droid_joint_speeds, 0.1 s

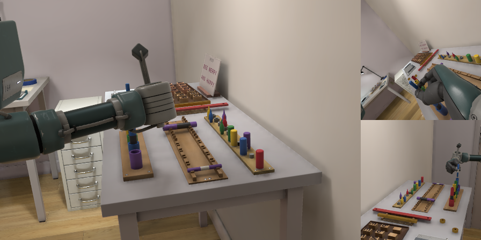R joints 54 61 -56 96 149 -70 -1, 434 -111 969, -70 67 -25, 69 72 -2, 0, tips 16 37 124, 17 56 126, 7 45 62, -10 42 56, -22 42 51. Torso joints 597. Base. Camera 526 -985 1177, 3 95 -30, 100 -5 -7

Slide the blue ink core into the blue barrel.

[0.04, -0.01, -0.04, 0.00, -0.04, -0.01, 0.11, 1.00, 0.000, 0.000, 0.000, 0.000, 0.000, 0.000, 0.000, 0.000, 0.000, 0.000, 0.000, 0.000, 0.000, 0.000, 0.000, 0.000, 0.000, 0.000, 0.00]
